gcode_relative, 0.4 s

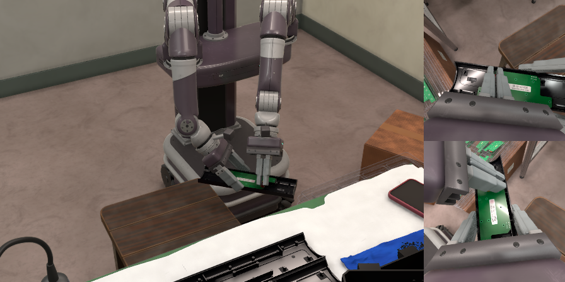R 510 -237 522, 49 50 -72, 71 -70 1, 71. L 567 -200 533, 50 -38 -78, -70 -70 -11, 7. Camera 1667 -945 1547, -74 39 -55, 48 88 -2

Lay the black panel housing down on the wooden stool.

T1 G91 G1 X0.0 Y0.0 Z0.0 A0.0 B0.0 C0.0 S61.0
T2 G91 G1 X1.1 Y-1.4 Z8.5 A-0.3 B-0.2 C0.2 S19.9
